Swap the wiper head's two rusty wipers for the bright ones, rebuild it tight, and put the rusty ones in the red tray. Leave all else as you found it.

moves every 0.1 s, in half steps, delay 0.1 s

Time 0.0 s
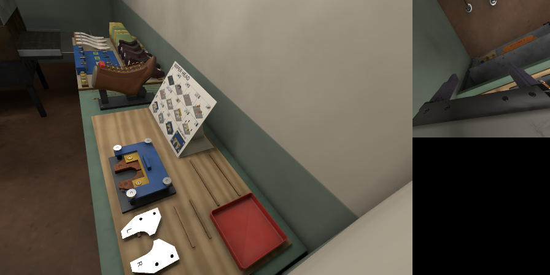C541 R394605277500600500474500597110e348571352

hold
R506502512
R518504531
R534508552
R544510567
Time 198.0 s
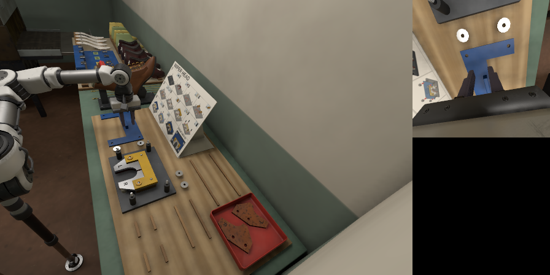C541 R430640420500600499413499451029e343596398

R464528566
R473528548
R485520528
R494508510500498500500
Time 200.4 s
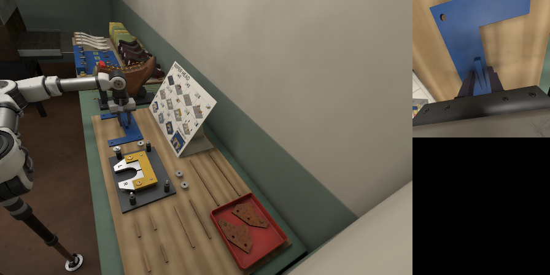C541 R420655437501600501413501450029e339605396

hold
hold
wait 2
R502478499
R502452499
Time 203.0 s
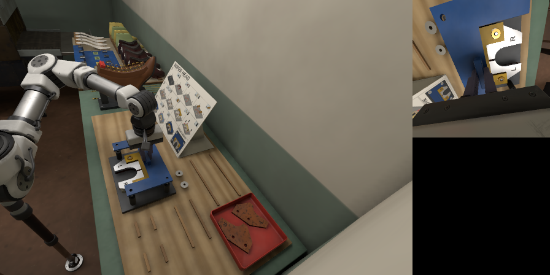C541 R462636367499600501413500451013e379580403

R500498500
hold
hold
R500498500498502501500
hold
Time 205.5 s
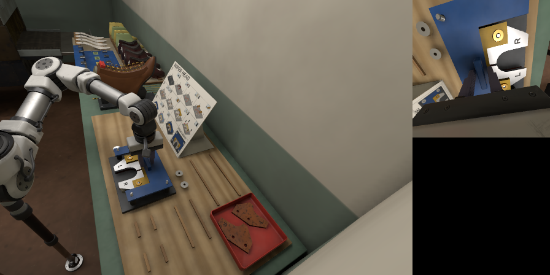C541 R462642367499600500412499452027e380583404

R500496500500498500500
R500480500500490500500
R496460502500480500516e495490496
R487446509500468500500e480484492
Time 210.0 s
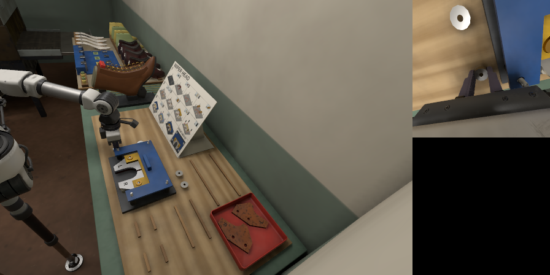C541 R424656394500600500541500409027e334589390

R500444500502410499500e498472487
R500444500500402500500e498486492
R501446497500396500500e499496498
R504448494500394500500e503496501
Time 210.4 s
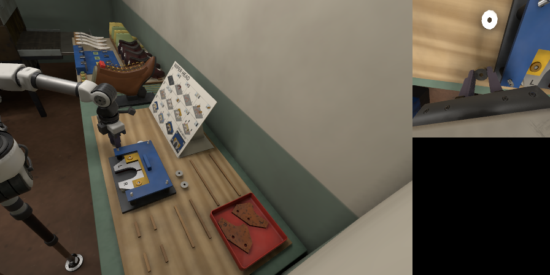C541 R424647394500600500583500444027e333584387

R508454485500394500500e509486500
R512462476499394498500e513492504
R520476465500394500500e521498514
R525490456499396498500e525492514
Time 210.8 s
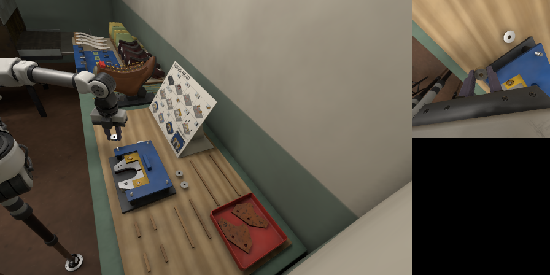C541 R425637391500600501599500515027e335582387

R526504455500406500500e527476509
R522512459500424500500e525492514
R514512475497454499500e516510514
R504504491e504512507
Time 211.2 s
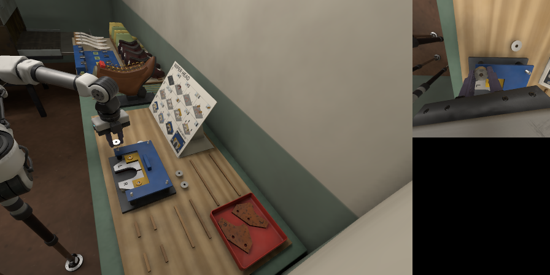C541 R430637382500600501569499572027e340579390

R499500498500496500500e498502501
hold
R500500500
hold
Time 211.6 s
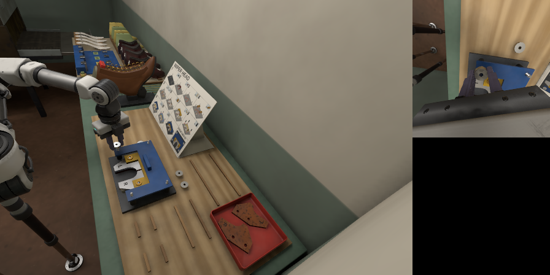C541 R431637381500600501563500578027e341581391

hold
hold
R501502502497500499500
R499506503
R499508503
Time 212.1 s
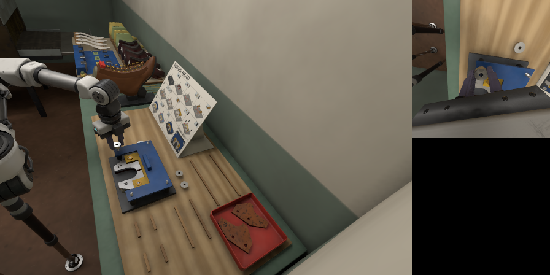C541 R431638381500600500563500578027e341581391

R500508500
R500508500
R500510500
R500510500
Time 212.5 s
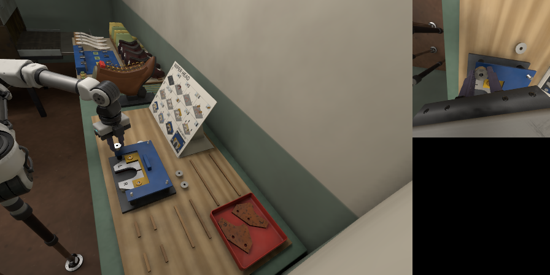C541 R431640381500600500563500578027e341582391

R500510500
R500508500
R500506500
R500500500
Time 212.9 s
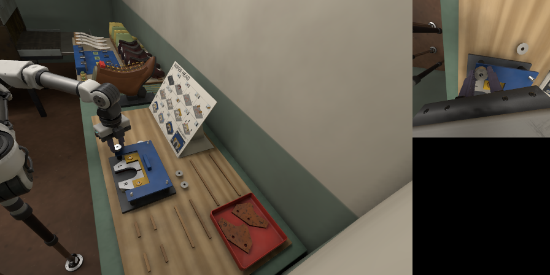C541 R431641381500600500563500578027e341582392

hold
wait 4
R500500500500550500500
R500500500500600500500
R500500500500626500500e507564526
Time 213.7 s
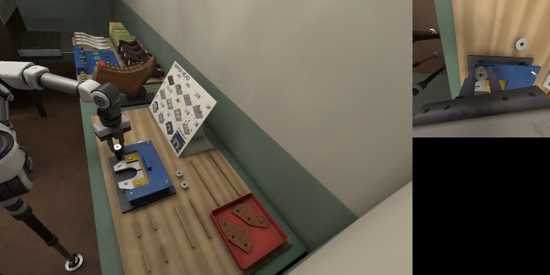C541 R431641381500600500579500562027e341584392

R500500500500626500500
R500500500500626500500
R500500500500628500500e505536513
R500500500499628498500e505522506
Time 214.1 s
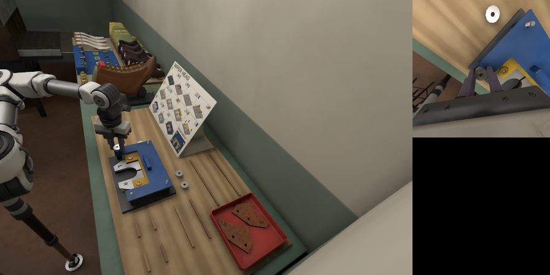C541 R431641381500600500598500478027e343596397

R500500500501626497500e496500497
R500500500501626497500e499502498
R500500500501628497500e501500497
R500500500499628498500e503508501
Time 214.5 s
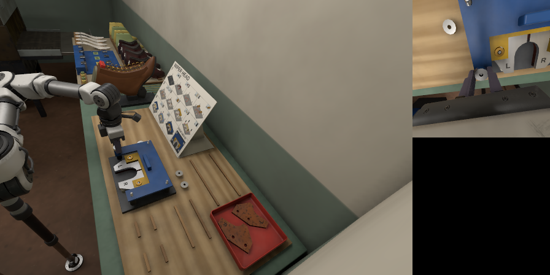C541 R431641381500600500544500410027e343598398

R500500500501628497500e498498496
R500500500501628497500e500508500
R500500500499628498500e499498498
R500500500499628498500e498494496
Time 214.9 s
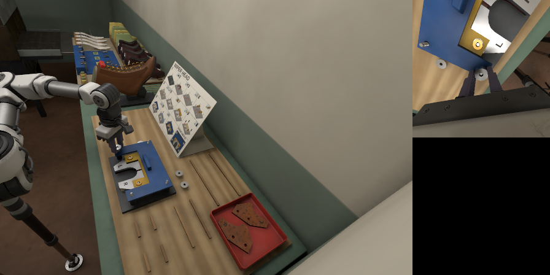C541 R431641381500600500467500406027e343598398

R500500500501626497500e498496496
R500500500501626497500e502506499
R500500500501628497500e503508501
R500500500501628497500e498496496
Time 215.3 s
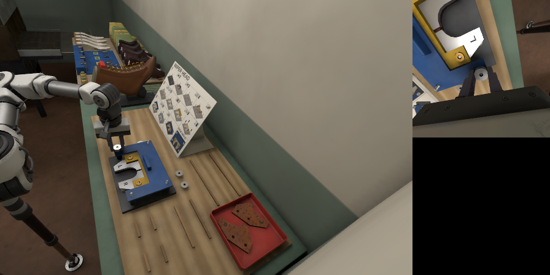C541 R431641381500600499403500477027e343598398

R500500500501628497500e502504499
R500500500501628497500e501500497
R500500500502620499510e501508502
R500500500502580499509
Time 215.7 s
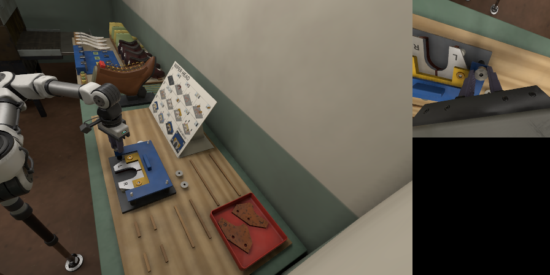C541 R431641381500600499421500562027e343598398

R500500500499528498500
R500500500499462498500
R500500500500410500500e490456485
R500500500500384500500
